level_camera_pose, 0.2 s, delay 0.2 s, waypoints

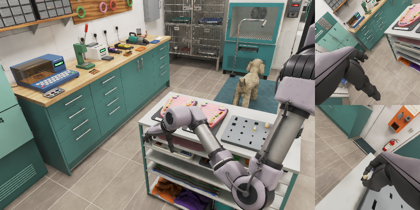R 762 855 990, 1 100 1, -31 1 -95, 2, tips 13 33 123, 21 57 124, 5 44 70, -11 40 61, -27 38 56. L -15 625 708, 0 100 0, 69 0 -72, 96, tips 15 12 123, 26 -105 124, 5 -106 125, -16 -106 122, -40 -102 103. Base. Camera 922, -3 52 85, 100 5 0
R691714498501600501469501405002t500500500i500500500m500500500r500500500l500500500 L496656427500600500569500428096t500500500i500500500m500500500r500500500l500500500 B500500500

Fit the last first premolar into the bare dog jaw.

R681701503500600500454500411000t503515495i499486494m500500496r500501496l500500499 B500499500
